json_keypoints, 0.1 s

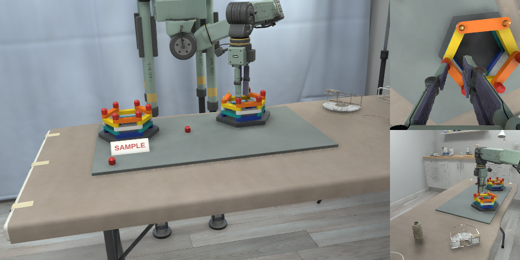R 619 120 124, 1 0 -100, -81 59 -1, 26. Base. Camera 1828 -242 470, -92 16 -36, 18 98 -4
{"arm": {"points": [618.1, 120.6, 244.2, 637.8, 106.7, 124.4, 600.4, 133.9, 124.0]}, "base": [0.0, 0.0, 0.000]}

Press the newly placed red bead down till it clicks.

{"arm": {"points": [618.2, 121.2, 233.1, 637.1, 107.5, 113.1, 599.5, 134.9, 113.1]}, "base": [-0.2, -0.1, 0.000]}
